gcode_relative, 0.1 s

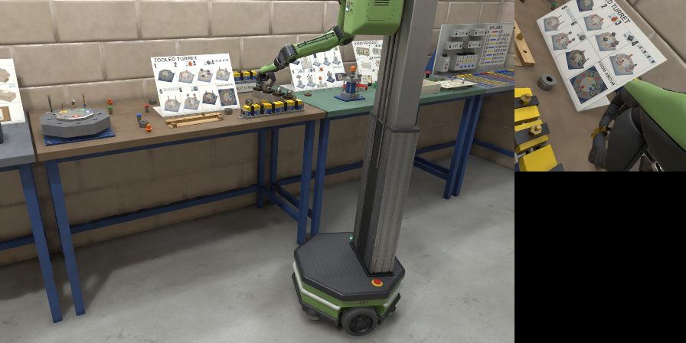R 376 -474 992, 4 -20 -98, 84 -52 14, 3, tips 18 34 106, 18 58 108, 7 45 63, -10 43 56. Base. Camera 665 1629 1472, -11 -91 -41, -99 11 3

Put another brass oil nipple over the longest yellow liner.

G91 G1 X-7.9 Y9.5 Z-14.1 A1.5 B0.7 C-0.9 S0.0
